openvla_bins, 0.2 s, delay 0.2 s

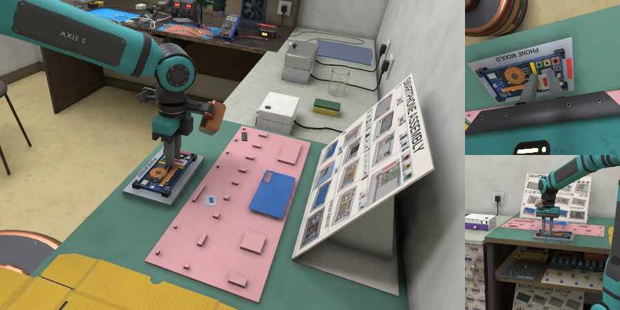R -144 5 855, -9 83 55, 30 -51 81, 23. Camera 523, 9 -83 -55

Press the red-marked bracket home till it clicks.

128 128 128 128 128 128 54
